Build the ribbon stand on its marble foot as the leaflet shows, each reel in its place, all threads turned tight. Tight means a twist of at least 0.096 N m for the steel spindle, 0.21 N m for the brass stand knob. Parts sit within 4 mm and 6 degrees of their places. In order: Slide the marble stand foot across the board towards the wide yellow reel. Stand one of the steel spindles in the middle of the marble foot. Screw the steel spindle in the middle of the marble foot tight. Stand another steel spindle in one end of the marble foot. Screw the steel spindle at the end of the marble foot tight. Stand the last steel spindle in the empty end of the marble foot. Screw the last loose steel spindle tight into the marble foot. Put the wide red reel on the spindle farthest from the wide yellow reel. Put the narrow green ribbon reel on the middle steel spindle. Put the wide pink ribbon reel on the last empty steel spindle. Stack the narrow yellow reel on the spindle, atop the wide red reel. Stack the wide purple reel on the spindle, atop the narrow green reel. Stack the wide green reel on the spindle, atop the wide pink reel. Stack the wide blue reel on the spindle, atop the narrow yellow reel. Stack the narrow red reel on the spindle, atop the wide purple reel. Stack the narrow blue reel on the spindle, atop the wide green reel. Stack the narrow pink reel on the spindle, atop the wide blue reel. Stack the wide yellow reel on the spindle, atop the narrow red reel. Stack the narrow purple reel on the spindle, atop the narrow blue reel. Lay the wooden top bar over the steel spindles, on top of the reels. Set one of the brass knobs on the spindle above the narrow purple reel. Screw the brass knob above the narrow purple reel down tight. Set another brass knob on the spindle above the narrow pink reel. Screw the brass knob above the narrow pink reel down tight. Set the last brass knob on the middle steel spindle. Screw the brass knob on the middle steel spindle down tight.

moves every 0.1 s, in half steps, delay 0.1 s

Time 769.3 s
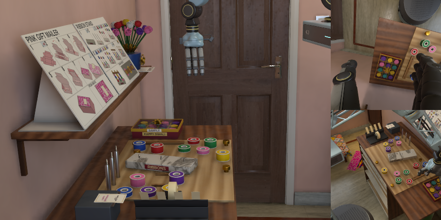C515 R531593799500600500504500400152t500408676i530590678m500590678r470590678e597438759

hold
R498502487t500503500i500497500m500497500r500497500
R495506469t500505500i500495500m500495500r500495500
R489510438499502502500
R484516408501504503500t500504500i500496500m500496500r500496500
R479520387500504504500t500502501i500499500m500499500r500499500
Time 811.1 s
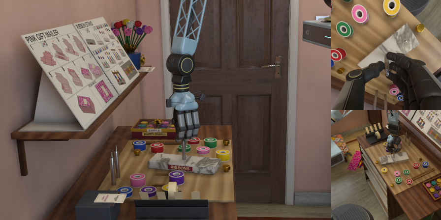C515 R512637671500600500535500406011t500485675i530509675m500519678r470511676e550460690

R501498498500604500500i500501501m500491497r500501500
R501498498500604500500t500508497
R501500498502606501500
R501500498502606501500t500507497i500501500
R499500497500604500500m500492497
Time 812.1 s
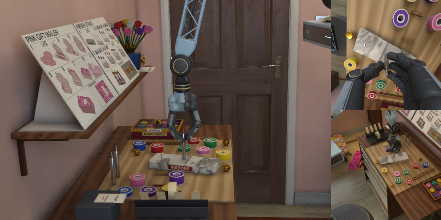C515 R512637670500600500400500503011t500484676i530511676m500519678r470513677e552458667

R499500502500606500500
R499500502500606500500
R499500502500604500500t500506498
R499500502501604498500
R499500502501604498500
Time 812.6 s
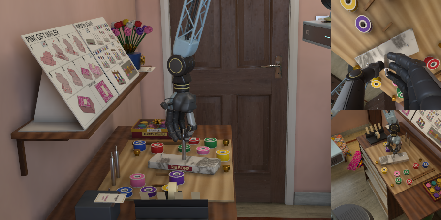C515 R512636670500600500446500584011t500484676i530511676m500518678r470513677e553460654

R499500502500606500500
R501500503500604500500i500501501m500493498r500501500
R501500503500600500500i500500501r500500499
R501500503500596500500r500500499
R501500503500594500500r500500501e512522447
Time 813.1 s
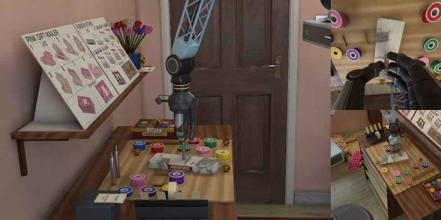C515 R511637670500600500538500593011t500484676i530512677m500518678r470513676e556465640

R501500503501592498500
R502500501501590498500t500506498r500500501
R502500501502588501500t500505498i500501500
R502500504500588500500m500494498r500501500
R502500501500588500500t500504498
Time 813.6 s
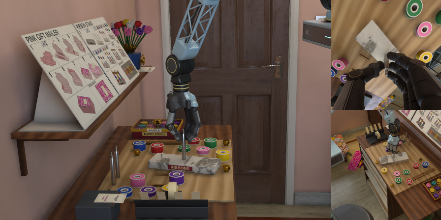C515 R511637671500600500594500534011t500484676i530511677m500518679r470513677e559471628

R502502501500588500500e515536449
R503502502500586500500e527564416
R503500499501584498500t500505499m500493498e533576410
R501500498501576498500t500506498r500499500e526564434
R502500501500566500500t500507498i500499500
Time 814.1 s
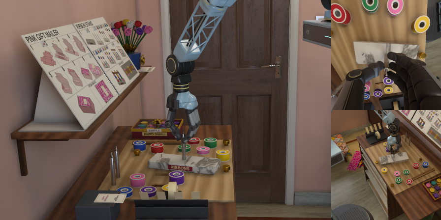C515 R512637671501600500590499456012t500483676i530512677m500518678r470514678e564482613

R502500501499546502500
Re502506497
R500500500500504500500t500505498
Ri500501500
Rt500504499m500494498r500501500
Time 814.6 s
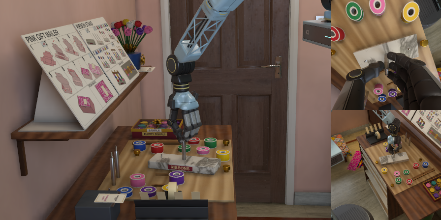C515 R512636671500600500575500434011t500484676i530511677m500518679r470513677e566487608

Rt500502499m500497499
Rt500501500i500499500m500499500r500499500
R500498500t500499500i500499500m500501500r500501500
R500498500500496500500i500501500
R500500500500486500500t500499500i500502500m500501500r500502500
R500500500500472500500t500499500m500501500r500502500
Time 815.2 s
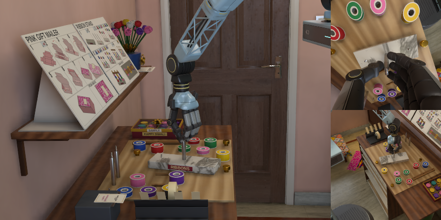C515 R512636671500600500577500436015t500482676i530512677m500520679r470514678e567487608

R500500500500454500500t500495499i500506500m500505499r500505500e489476524
R502500501500432500500t500492499i500510500m500507499r500508500e473442563
R500500500500416500500i500509501m500504500e464414599
R499498502500410500500t500496500m500501500e465418609
R498496499500408500500m500499500
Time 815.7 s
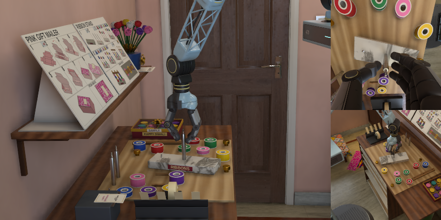C515 R512637671500600500599500487027t500475676i530522678m500525678r470522678e561476620

R499498497500406500500
R500500496500406500500i500501500m500499500r500501501
R500500500500408500500
R502500501500406500500
R503500499500404500500
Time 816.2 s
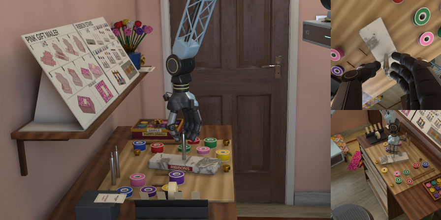C515 R512637671500600500574500567027t500474676i530523678m500524678r470524678e557466636

R501500498500400500500
R503500499500396500500
R506500501498392499500
R505498503498390499500
R504498505500390500500
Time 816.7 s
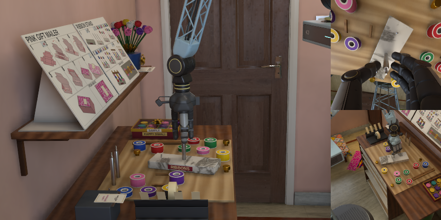C515 R512637671500600500487500599026t500474676i530523678m500524678r470524678e554461651

R504500505500390500500
R502500504500390500500
R499500506500390500500
R498500508500390500500
R496500507501388498500
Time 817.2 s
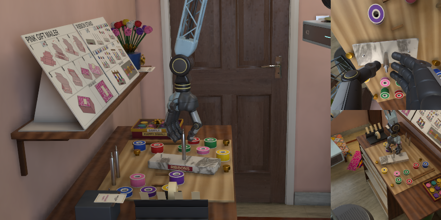C515 R513637672500600500409500541026t500474676i530523678m500524678r470524678e552459665

R494500506501388498500
R494500503498390499500
R492500502498390499500
R490498501500390500500
R490498497500390500500
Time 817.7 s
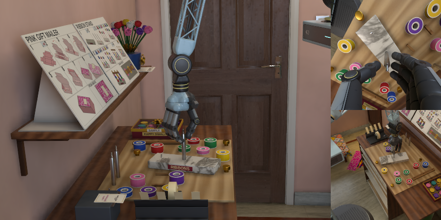C515 R511637673500600500418500442026t500474676i530523678m500524678r470524678e550459677

R490500494500390500500
R492500493500390500500
R493500492500390500500
R498500487500388500500
R499502486498388499500
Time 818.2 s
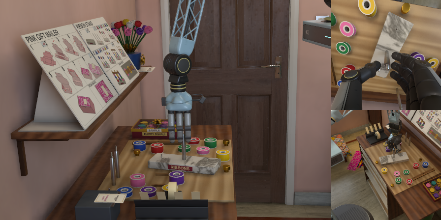C515 R509636671500600501507501400026t500474676i530523678m500524678r470524678e550460689

R502500488498390499500
R505500491500392500500
R508500491500408500500e501506522
R507500492500432500500
R504500493500462500500
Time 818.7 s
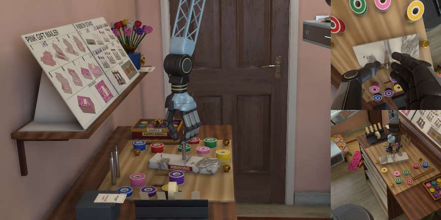C515 R510637668500600500585500447026t500474676i530523678m500524678r470524678e550464700

R503500499500486500500
hold
hold
Rt500501500i500499500m500498500r500498500
Rt500504500i500495500m500495500r500494500
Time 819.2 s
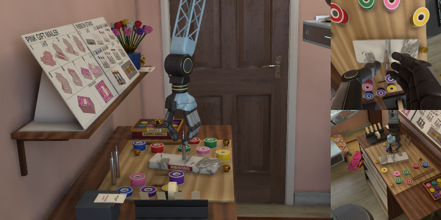C515 R510637668500600501590500457026t500474676i530523678m500524678r470524678e550464701

Rt500505500m500494500
Rt500505500i500495500m500494500r500494500
Rt500505500i500495500m500494500r500494500
Rt500505500i500495500m500494500r500494500
Rt500505500i500495500m500494500r500494500
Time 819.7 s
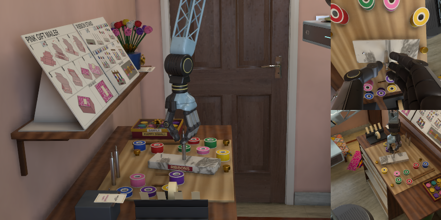C515 R510637668500600500590500456012t500480676i530517678m500516678r470515679e550464701

Rt500505500i500495500m500494500r500494500
Rt500505500i500495500m500494499r500494499
Rt500505500i500495500m500499499
R500500500500502500500t500505500i500495500
R499500502500518500500t500504498i500498499m500495498r500498499
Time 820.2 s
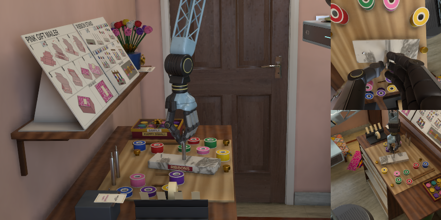C515 R510637668500600500590500456002t500487676i530509678m500512679r470507678e550464701

R495502504500540500500t500508496i500497498m500491497r500495498
R494502506500568500500t500513493i500494497m500488496r500493497
R494502510500592500500t500515492i500493496m500488495r500492496
R495502513500604500500t500516492i500493497m500488495r500494497
R498500515500606500500t500516491i500494497r500496498
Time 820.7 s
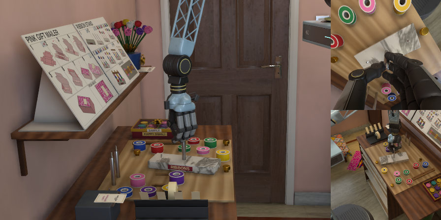C515 R508637669500600500553500415000t500491674i530505676m500509678r470500674e549463695

R500500516500608500500r500497499
R503500515500608500500t500516492i500494497m500487495
R505498512500608500500
R507498511500606500500i500494498
R508498509502606501500
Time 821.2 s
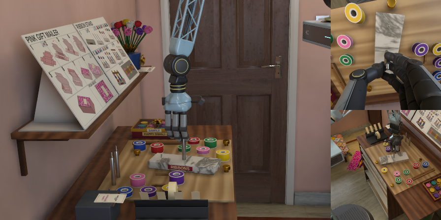C515 R509637673500600499458500409000t500493673i530504675m500510678r470496673e550461686

R509498508503606499500
R512500507501606498500
R511500504500606500500
R512498502500606500500
R512498500500606500500
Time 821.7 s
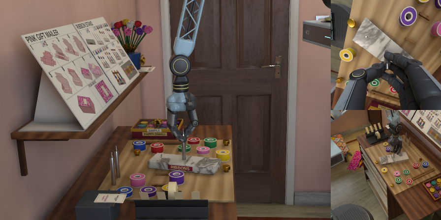C515 R512637674500600500401500485000t500493673i530504676m500510679r470496673e550459676

R511500497500606500500
R512500495502606501500
R508498493503606499500
R507498492501606498500
R505500491500606500500
